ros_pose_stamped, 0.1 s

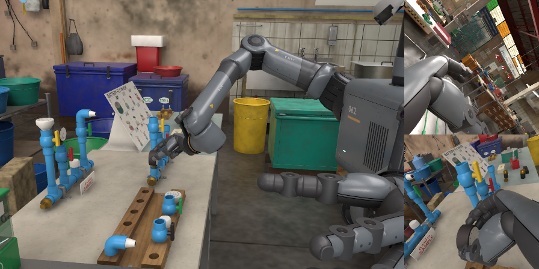R 622 -296 105, 81 -15 -57, -17 -99 2, 37, tips 16 19 123, 26 71 124, 6 75 124, -13 40 60. L 497 505 343, 100 0 7, 0 -100 1, 96, tips 17 13 122, 29 -106 123, 6 -107 125, -18 -107 121. Base. Camera 595 737 479, -11 -95 -29, -99 10 2
right_pose: {position: {x: 0.6220, y: -0.2956, z: 0.1052}, orientation: {x: 0.883, y: -0.071, z: 0.462, w: 0.047}}
right_gripper: {position: 0.0369}
right_thumb: {thumb_x: 0.0156, thumb_y: 0.0193, thumb_z: 0.1234}
right_index: {index_x: 0.0257, index_y: 0.0707, index_z: 0.1242}
right_middle: {middle_x: 0.0056, middle_y: 0.0747, middle_z: 0.1243}
right_ring: {ring_x: -0.0133, ring_y: 0.0403, ring_z: 0.0601}
left_pose: {position: {x: 0.4966, y: 0.5048, z: 0.3429}, orientation: {x: 0.682, y: 0.004, z: 0.732, w: 0.003}}
left_gripper: {position: 0.0960}
left_thumb: {thumb_x: 0.0168, thumb_y: 0.0126, thumb_z: 0.1220}
left_index: {index_x: 0.0291, index_y: -0.1060, index_z: 0.1235}
left_middle: {middle_x: 0.0056, middle_y: -0.1069, middle_z: 0.1246}
left_ring: {ring_x: -0.0180, ring_y: -0.1070, ring_z: 0.1210}
base: {forward: 0.0000, left: 0.0000, turn_left: 0.000}

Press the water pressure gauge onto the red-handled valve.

right_pose: {position: {x: 0.5884, y: -0.3343, z: 0.1286}, orientation: {x: 0.882, y: -0.072, z: 0.463, w: 0.048}}
right_gripper: {position: 0.0219}
right_thumb: {thumb_x: 0.0189, thumb_y: 0.0468, thumb_z: 0.1162}
right_index: {index_x: 0.0248, index_y: 0.0571, index_z: 0.1206}
right_middle: {middle_x: 0.0056, middle_y: 0.0607, middle_z: 0.1202}
right_ring: {ring_x: -0.0132, ring_y: 0.0408, ring_z: 0.0584}
left_pose: {position: {x: 0.4958, y: 0.5029, z: 0.3441}, orientation: {x: 0.681, y: 0.004, z: 0.732, w: 0.003}}
left_index: {index_x: 0.0291, index_y: -0.1059, index_z: 0.1235}
